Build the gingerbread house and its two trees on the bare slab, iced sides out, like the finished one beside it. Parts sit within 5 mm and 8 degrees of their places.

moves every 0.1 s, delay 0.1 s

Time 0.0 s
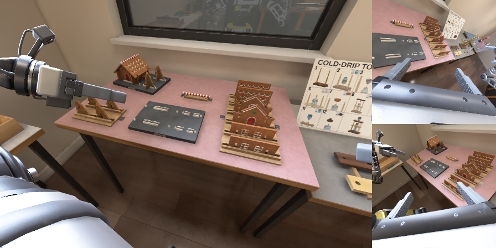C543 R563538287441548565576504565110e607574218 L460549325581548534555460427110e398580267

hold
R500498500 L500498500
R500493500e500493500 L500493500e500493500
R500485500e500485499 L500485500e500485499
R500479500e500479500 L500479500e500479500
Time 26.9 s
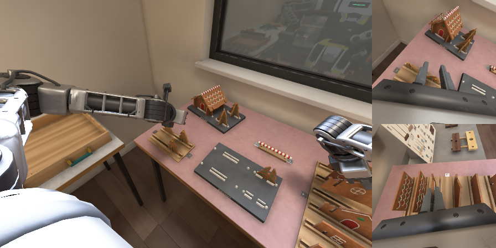C543 R628605300567567469458500409005e603542251 L493602371529567569592500462028e411544317

R487486511500481502500
R486486512500481502500
R485487512500481502500
R484488512500481502500
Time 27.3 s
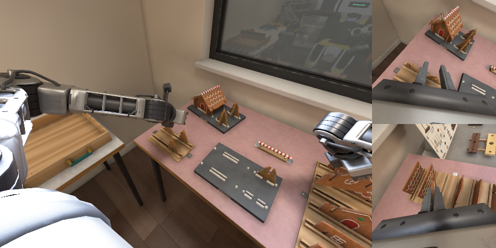C543 R622599305571570490486500401005e607537247 L493602371529567569592500462028e411544317

R483488513500481502500
R483489513500481503500
R482490513500481502500
R481491513500481502500e502489497
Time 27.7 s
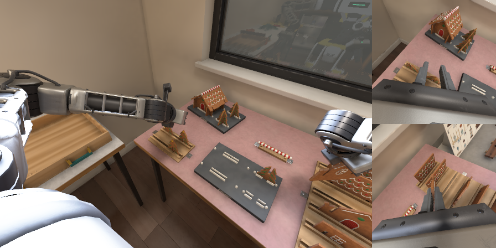C543 R615594310569572510515500401005e609532245 L493602371529567569592500462028e411544317

R481491513499481502500
R481492513499481502500
R480494513500481501500
R479494513500481501500
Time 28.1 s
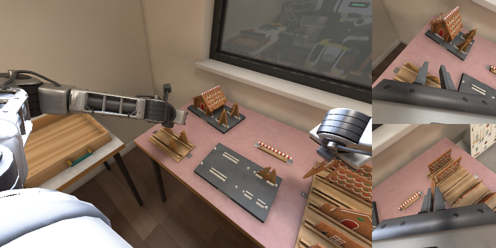C543 R607591316561574528542500409005e610529243 L493603371529567569592500462028e411544317

R479495513499481501500
R479496513499481501500
R478497513500481501500
R478498513500481501500
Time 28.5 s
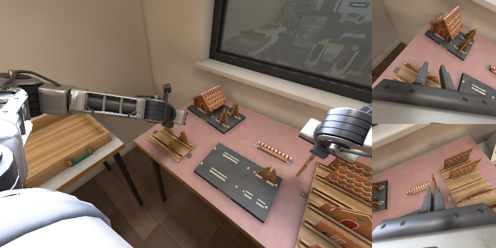C543 R597589322550575543566500425005e611527242 L493603371529567569592500462028e411544317

R478500513499481501500
R478501513499480501500e499497501
R477502512499480501500e499497501
R478502511500481500500e499498501
